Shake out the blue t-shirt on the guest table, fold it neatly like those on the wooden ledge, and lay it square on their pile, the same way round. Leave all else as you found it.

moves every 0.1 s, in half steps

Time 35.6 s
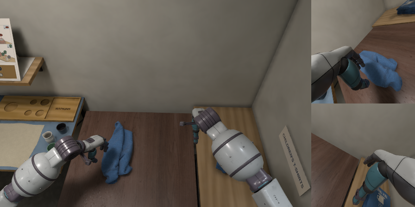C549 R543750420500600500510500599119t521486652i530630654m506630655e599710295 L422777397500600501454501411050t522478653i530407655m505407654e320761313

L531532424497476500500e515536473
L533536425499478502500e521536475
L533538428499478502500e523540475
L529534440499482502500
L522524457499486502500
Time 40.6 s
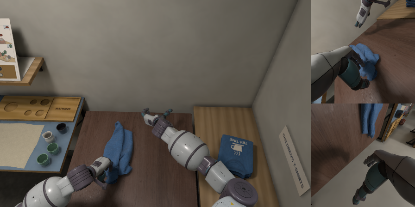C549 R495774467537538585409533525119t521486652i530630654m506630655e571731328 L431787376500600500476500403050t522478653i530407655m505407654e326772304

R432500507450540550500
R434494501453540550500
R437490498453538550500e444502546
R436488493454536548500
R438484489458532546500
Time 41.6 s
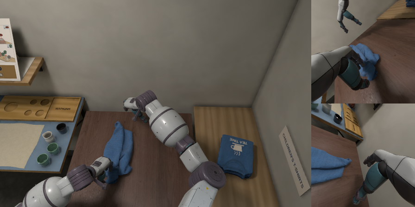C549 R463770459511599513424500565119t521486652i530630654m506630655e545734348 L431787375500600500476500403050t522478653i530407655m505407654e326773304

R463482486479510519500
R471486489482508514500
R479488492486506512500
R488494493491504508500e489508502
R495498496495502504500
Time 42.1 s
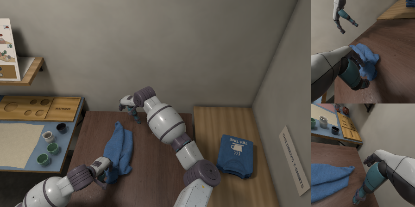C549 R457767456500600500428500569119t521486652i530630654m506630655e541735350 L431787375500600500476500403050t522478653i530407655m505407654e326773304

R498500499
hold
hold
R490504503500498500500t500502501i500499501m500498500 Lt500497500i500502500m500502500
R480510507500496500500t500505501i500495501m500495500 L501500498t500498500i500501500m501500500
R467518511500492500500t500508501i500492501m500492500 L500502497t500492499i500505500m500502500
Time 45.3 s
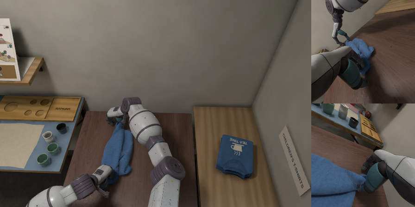C549 R433802465500600500409500541052t522522653i530594655m506594654e506742358 L431802373500600501476501403042t522473653i530411655m506411654e324777296

R500506500
R500506500 L500504500
R500506500
R500508500 L500504500
L500504500i499500500
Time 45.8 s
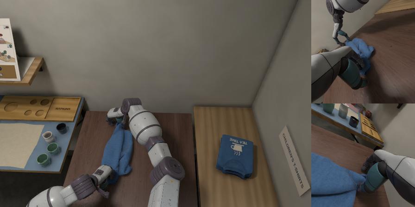C549 R433804465500600500409500541052t522522653i530594655m506594654e506743358 L431803373500600501476501403042t522473653i530411655m506411654e324777296

R500506500t499499500
L500504500
R500506500
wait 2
Rt500503500i500497500m500497500 Lt500498500i500503500m500503500
Rt500505500i500495500m500495500 Lt500496500i500505500m500505500
Ri500495500
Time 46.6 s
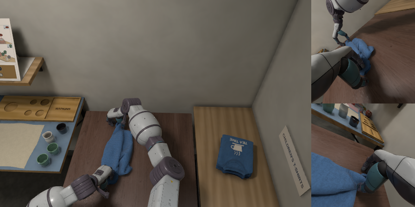C549 R433804465500600500409500541047t521523653i529591655m506591654e506743358 L431803373500600501476501403036t522470653i529413655m506414654e324777296

Rt500505500i500495500m500495500 Lt500496500i500505500m500505500
Rt500505500i500495500m500495500 Lt500497500i500505500m500505500
R499506502i500495500m500495500 Lt500497500i500505500m500505500
Rt500505500i500495500m500495500 Lt500497500i500506500m500505500
Rt500505500i500495500m500495500 Lt499497500i500506500m500505500
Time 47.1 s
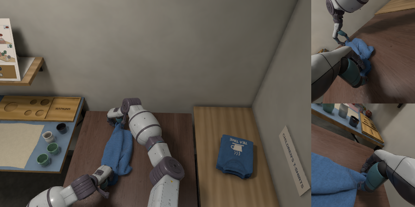C549 R433804465500600500409501541036t521527654i529583655m506583654e506743358 L431803373500600501476501403025t522466653i529419655m506421654e324777296

Rt500506500i500495500m500495500 Lt499497500i500506500m500505500
Rt500506500i500495500m500495500 Lt500496500i500507499m500505500
Rt500507500i500495500m500495500 Lt500496500i500507499m500505500
Rt500507499i500494500m500495500 Lt500496500i500507499m500505500
Rt500507499i500494500m500495500 L500504500t500496500m500505500
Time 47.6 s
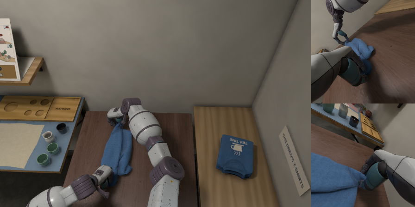C549 R433804465500600500409501541022t521533654i529575655m506576654e506743358 L431803372500600501476501403012t521460653i529428654m506429655e324777296

Rt500507499i500494500m500495500 L500504500t500496500i501505500m500505500
Ri500494500m500495500 L500506500t500496500m500505500
Rt500505500i500494500m500495500 Lt500496500i500505500m500505500
Rt500505500i500493500m500495500 Lt500496500i500505500m500505500
Rt500506500i500493499m500495500 Lt500495500i500506500m500506500
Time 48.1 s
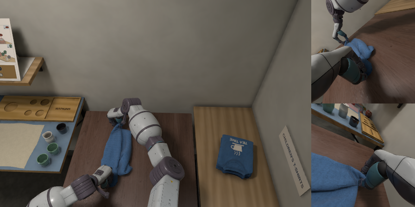C549 R433804465500600500409500541010t522537654i529567656m506568655e506743358 L431803373500600501476501403000t522455653i530432655m506436655e324777295

Rt500501500i500492499m500495500 Lt500495500i500507499
Rm500495500 Lt500495500i500507499
Rm500495500 Lt500495500i500503499
Rt500510498i500495498m500499499 Lt500493500
Rt502523494i499488495m500496497 Lt500492498i499508498m500502499
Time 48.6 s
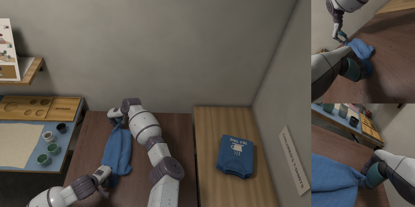C549 R432804465500600500409500541005t521538654i530562655m506563654e506743358 L431803372500600501476501403000t521452655i530433656m506440655e324777295

R502506501t503534488i499481491m500493495 Lt502480493i499517494m501506497
Rt504536486i499478490m501491495 Lt503469486i498525489m501509494
Lt505466484i498527488m501509494
R499506502 L500504500
Rt504535486i499477489m500493497 L500504500
hold
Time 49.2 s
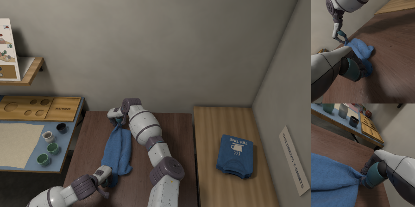C549 R433804465500600500409500541000t521541653i529563655m507560652e506743358 L431803372500600501476501403000t520446652i530438655m506441654e324777295

Ri499476489
Rt504536486m501493496 L499506502
R500508500
hold
Rm500492496
R499506502
hold
R499508502
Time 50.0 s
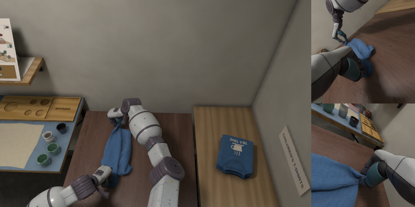C549 R433804465500600500409500541000t521541654i529562655m507559653e506743358 L431803372500600501476501403000t519446652i530438655m506441654e324777295

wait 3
R500506500
hold
hold
R499508502
hold
hold
R504490501502500501500 L504490501
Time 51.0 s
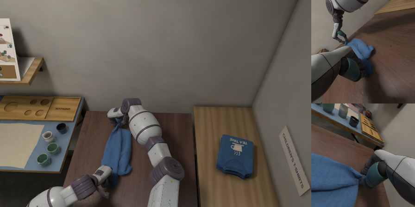C549 R433804465500600500409500541000t521541654i529562655m507559653e506743358 L431803372500600501476501403000t519446652i530438655m506441654e324777295

R511472498502500504500 L509470502503500500500
R520446497502502507500 L516446502506500499500
R525428493503504510500 L519430501508500499500
R530420493504502508500 L518422503508500499500e516486536
R534424491504502508500 L512426504508500499500e509482534
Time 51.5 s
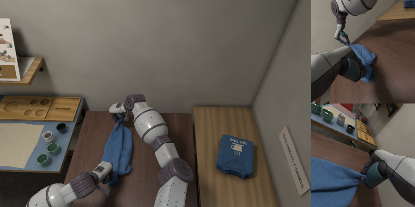C549 R437790464495600503410494543000t521542654i529563655m507559653e516742356 L435790373501600506476506403000t519446652i530438655m506441654e327776301

R536428492503504510500 L504430505508504499500e499480529
R540432492503506510500 L494432505508508496500t502504501i500498500m500495501e487478521
R546434492503506510500 L485432507508512496500e475472514
R550434490504506511500 L479432512510514497500t502502501e466468509
R556436489504506511500 L474436515510514497500t503485495i499511495m500503498
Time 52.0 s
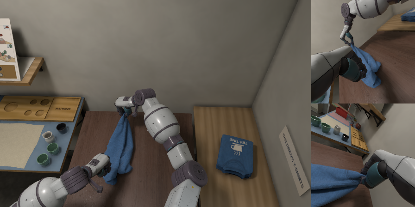C549 R448771462487599508413485546000t521542654i529563655m507559653e530741352 L433771375505599513469514406000t520448653i531435655m506437654e324769306

R560440489504506508500 L469438519509514494500t503486495m500504498
R562440491504506508500 L465440521509514494500t502494498i499505498m500502499
R561440488504506511500e559488477 L462440524511514496500t502500499i500501499m500499500
R564442487504508511500 L460440528510514497500t501501500i500501500
R565440486504508511500 L461440529508514496500
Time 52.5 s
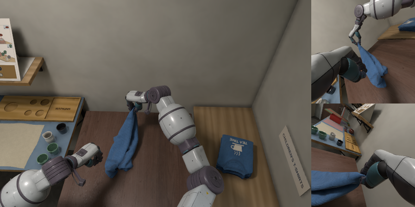C549 R463756459480597514417476551000t521542654i529563655m507559653e546739345 L424756382510597521458523412000t520448652i531435655m506436654e313760306

R561442485506506509500 L466440532509514494500t501499500
R559442484504506508500 L469440535509514494500m500501500e466460499
R556442482503506510500t504536486 L474440535511514496500t501499499e469460505
R553440479504506511500 L479440535511514496500
R548442476506508509500 L487442535509514494500
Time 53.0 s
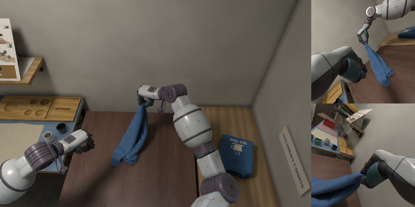C549 R477740454473594519423467554000t521542654i529563655m507559653e558737337 L417740391517595527448532421000t520449652i531436655m506437654e305750307

R546440474506510509500 L492438538509514492500
R543442472506510509500 L492438544509514492500
R541440468506508509500 L493440547509514492500
R542440464508508509500 L493440550509516492500
R541440458508510509500 L492442551509516492500
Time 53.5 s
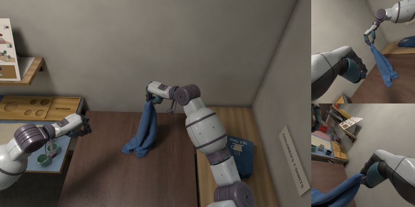C549 R488725447468591528430458558000t521543654i529563655m507559653e570734328 L416724402528591531441541431000t520449652i531436655m506437654e304744312

R540440455507510510500e553482452 L491440556509514492500
R539440454506510509500 L490440557509514492500
R538442451506508509500t505536485 L491440560509516492500
R536442447508508509500 L491442563509516492500
R535442446508508509500 L491442566509514492500
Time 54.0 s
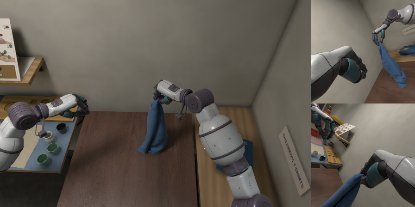C549 R498709435465586537439449561000t521543654i529563655m507559653e583730314 L415709417539586533435551443000t520449652i531436655m506437654e308737320

R532444447506510509500 L491444566509514492500
R524452453504508508500 L495454554508512493500
R518466466504504505500 L495466541506508495500
R509484482502502504500m500491495 L498482523
Lt501498500
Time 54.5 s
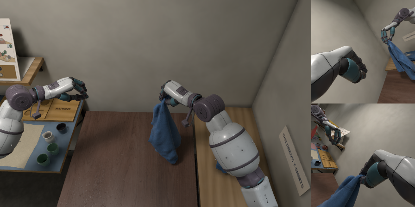C549 R503698425463582543446443562000t521543654i529563655m507559653e591724303 L414698430546582533433557452000t520449652i531436655m506437654e314733328

hold
hold
R500498500
hold
hold
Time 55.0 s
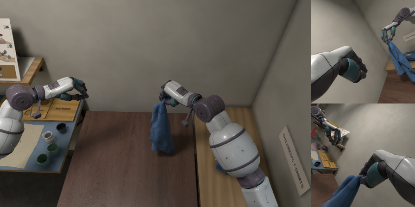C549 R503698425462582543446443562000t520543654i529563655m507559653e591725303 L414698430546582534434557451000t520449652i531436655m506437654e314733328

hold
hold
hold
hold
R500500500
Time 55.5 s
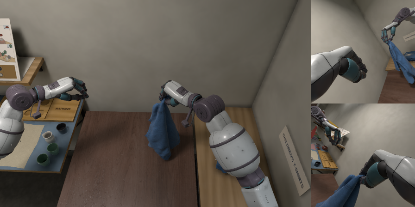C549 R503698425462582543446443562000t521543654i529563655m507559653e591725303 L414698430546582534434557451000t520449652i531436655m506437654e314733328

hold
hold
hold
hold
hold
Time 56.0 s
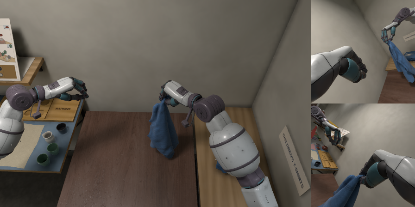C549 R503698425462582543446443562000t521543654i529563655m507559653e591725303 L414698430546582534434557451000t520449652i531436655m506437654e314733328

hold
hold
hold
hold
hold
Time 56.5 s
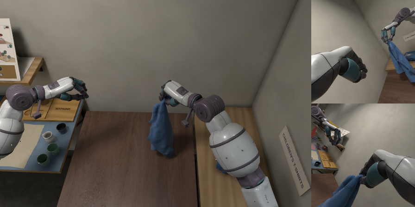C549 R503698425462582543446443562000t521543654i529563655m507559653e591725303 L414698430546582534434557451000t520449652i531436655m506437654e314733328

hold
hold
hold
hold
hold
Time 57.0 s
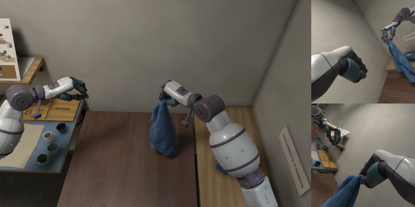C549 R503698425462582543446443562000t521543654i529563655m507559653e591725303 L414698430546582534434557451000t520449652i531436655m506437654e314733328

hold
hold
hold
hold
hold
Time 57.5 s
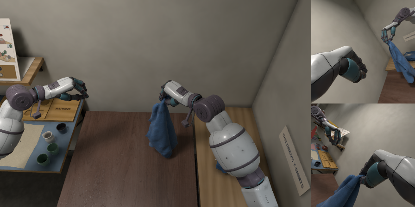C549 R503698425462582543446443562000t521543654i529563655m507559653e591725303 L414698430546582534434557451000t520449652i531436655m506437654e314733328

hold
hold
hold
hold
hold
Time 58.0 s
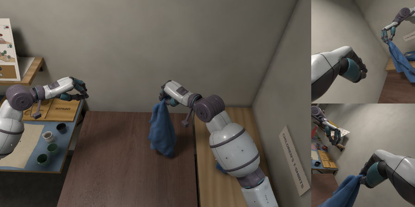C549 R503698425462582543446443562000t521543654i529563655m507559653e591725303 L414698430546582534434557451000t520449652i531436655m506437654e314733328

hold
hold
hold
hold
hold
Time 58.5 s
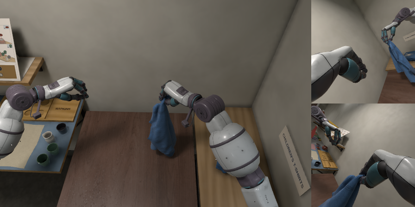C549 R503698425462582543446443562000t521543654i529563655m507559653e591725303 L414698430546582534434557451000t520449652i531436655m506437654e314733328

hold
hold
hold
Li500501499
hold
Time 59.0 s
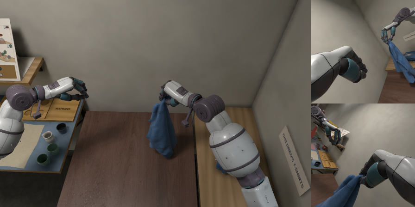C549 R503698425462582543446443562000t521543654i529563655m507559653e591725303 L414698430546582534434557451000t520449652i531436655m506437654e314733328

hold
hold
hold
hold
hold
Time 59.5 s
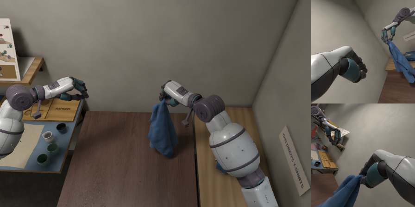C549 R503698425462582543446443562000t521543654i529563655m507559653e591725303 L414698430546582534434557451000t520449652i531435655m506437654e314733328

hold
hold
hold
hold
hold
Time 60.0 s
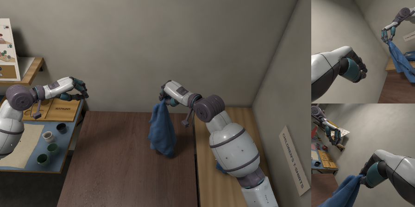C549 R503698425462582543446443562000t521543654i529563655m507559653e591725303 L414698430546582534434557451000t520449652i531435655m506437654e314733328

hold
hold
hold
R496492499502500501500 L501508498494500498500t501499500i500501500m500499500
R491484498 L500518497488498493500t501508501i500492501m500491501
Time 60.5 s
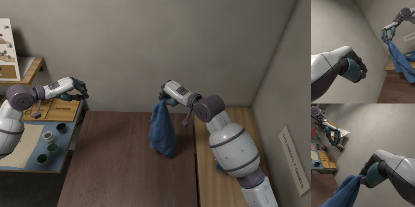C549 R503697425462581544447442561000t521543654i529563655m507559653e591725303 L414699430547583531434556450000t520449652i531435655m506436654e314733328

R484472498503500502500 L501532496480496490500t501523501i500476502m500474503
R477466498503500502500 L501540496475494487500t501530501i501474502m500473501
R475460497503500502500 L501542496471494486500t500525500i499476500m500482499
R477462498503500502500 L501544496471494486500i499488498m500489498
R477462498505500504500 L502544494471494486500
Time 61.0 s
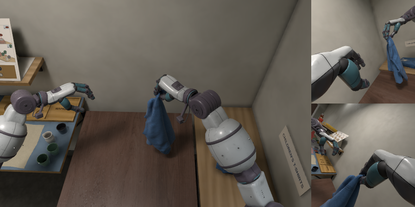C549 R497688424460580546448439560000t521543654i529563655m507559653e589724308 L414709428555582515443549434054t521480653i530405655m506407654e314738326

R475462497505500504500 L502544494471494486500t500501500
R476460495504500505500 L502544494472494487500t501500500i499500500
R475460497504500505500 L502544494472492487500t501499500
R477462498505500504500 L500546493471492486500e496518485
R477462498505500504500 L500546493471494486500e497518483
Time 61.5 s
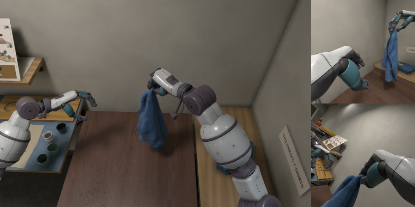C549 R491678424458576549450435557000t521543654i529563655m507559653e585723314 L415721425564577497453536419055t521480653i529404655m506404654e315744322

R478462496 L499546494471494486500
R475462497503500502500 L502546494472494487500
R475462497505500504500 L502546494472494487500
R477462498505500504500 L502546494471494486500
R478462496504500505500 L502548494471494486500
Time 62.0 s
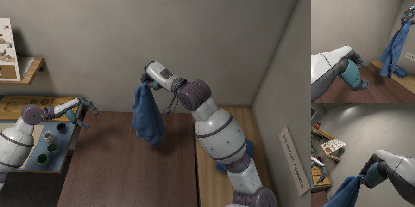C549 R485668423456574551452432556000t521543654i529563655m507559653e582721320 L416732423573566482461519410055t521480653i529404655m506404654e316749319

R475462497504498505500 L503546492471494486500
R475462497505500504500 L502546491472494487500
R477462498505500504500 L500544493473494485500
R481468496 L499540494478494489500
R487476498 L501528496483496493500
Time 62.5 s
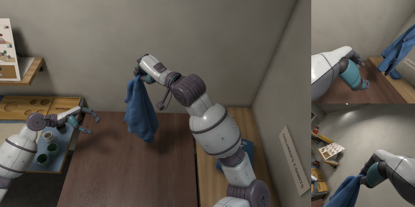C549 R479659423454571553453430553000t521543654i529563655m507559653e577720327 L417742421581552473467502406055t521480653i529404655m506404654e317756315

R494488498502500501500 L502514497491498496500
R498496499 L501504498
hold
hold
hold
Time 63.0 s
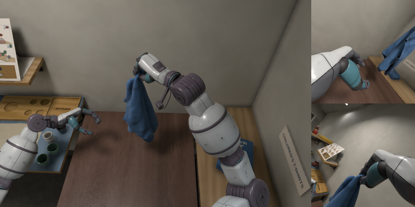C549 R478658423453570553453429553000t521543654i529563655m507559653e577719328 L417743420582550472468499405055t521480653i529404655m506404654e317757314

hold
hold
hold
hold
hold
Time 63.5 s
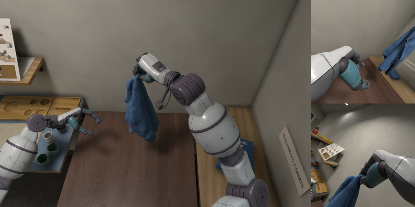C549 R478658423453570553453429553000t521543654i529563655m507559653e577719328 L417743420582550472468500405055t521480653i529404655m506404654e317757314

hold
hold
hold
hold
hold
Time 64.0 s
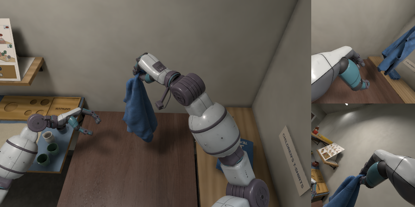C549 R478658423453570553453429553000t521543654i529563655m507559653e577719328 L417743420582550472468500405055t521480653i529404655m506404654e317757314

hold
hold
hold
hold
hold
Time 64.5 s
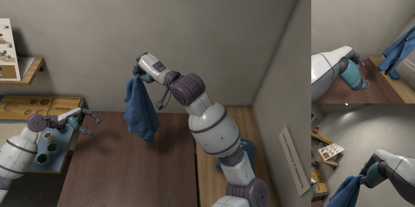C549 R478658423453570553453429553000t521543654i529563655m507559653e577719328 L417743420582550472468500405055t521480653i529404655m506404654e317757314

hold
hold
hold
hold
hold
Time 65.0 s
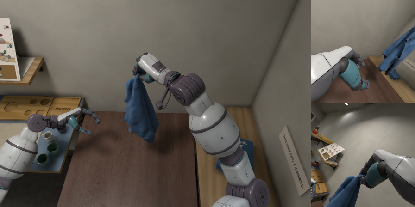C549 R478658423453570553453429553000t521543654i529563655m507559653e577719328 L417743420582550472468500405055t521480653i529404655m506404654e317757314

hold
hold
hold
hold
hold
hold
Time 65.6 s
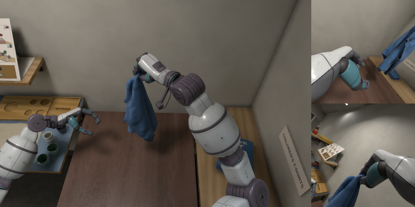C549 R478658423453570553453429553000t521543654i529563655m507559653e577719328 L417743420582550472468500405055t521480653i529404655m506404654e317757314

hold
hold
hold
hold
hold
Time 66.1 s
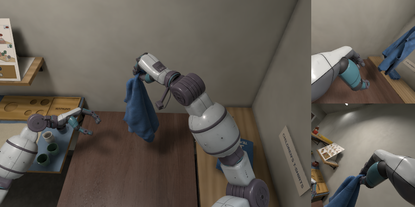C549 R478658423453570553453429553000t521543654i529563655m507559653e577719328 L417743420582550472468500405055t521480653i529404655m506404654e317757314

hold
hold
hold
L511498498498498496500t500498500i500503500m500502500
L525498493497496490500t500494500i500506500m500506500
L543496489496492485500t500491500m500509500
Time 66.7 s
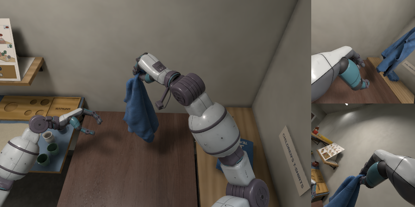C549 R478658423453570553453429553000t521543654i529563655m507559653e577719328 L420743419584546473469500405048t521477653i529408655m506408654e318758313

L552494486497490480500t500496500i500506500m500505500e517532483
L558494486497490478500t500497500i500506500m500505500e522536484
L558494486495490476500t500497500e526538482
L559494487495490476500
L559492487497488478500t500495499i500504499
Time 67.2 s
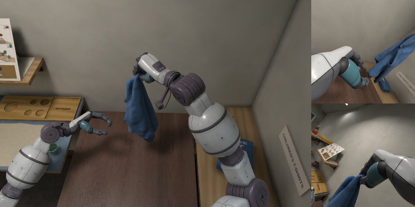C549 R478658423453570553453429553000t521543654i529563655m507559653e577719328 L435740416594528479478501402035t521470653i529415655m506415654e324767309

L559494484497488478500t500499500i501500500
L559494484495490476500t500499500
L559494487495490476500i500498500
L557494487497490478500
L548496488497490480500
